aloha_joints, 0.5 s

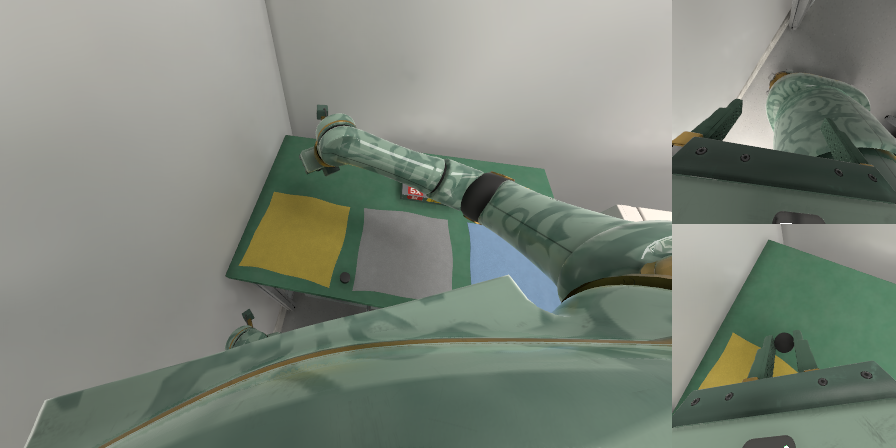R joints 54 22 -61 97 53 -92 -107, 571 -73 889, 56 14 -82, 24 -97 0, 26. L joints -21 1 -12 91 15 -75 35, 178 183 559, 0 1 -100, 0 -100 -1, 110. Torso joints 334. Base. Camera 131 -16 1351, 46 -12 -88, -24 -97 0
[-0.365, 0.025, -0.218, 1.581, 0.268, -1.301, 0.610, 1.00, 0.936, 0.391, -1.059, 1.690, 0.924, -1.599, -1.860, 0.24, 0.334, 0.000, 0.000, 0.000]

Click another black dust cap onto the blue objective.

[-0.365, 0.025, -0.219, 1.578, 0.266, -1.298, 0.610, 1.00, 0.811, 0.645, -0.969, 1.922, 0.932, -1.682, -1.670, 0.00, 0.334, 0.000, 0.000, 0.000]
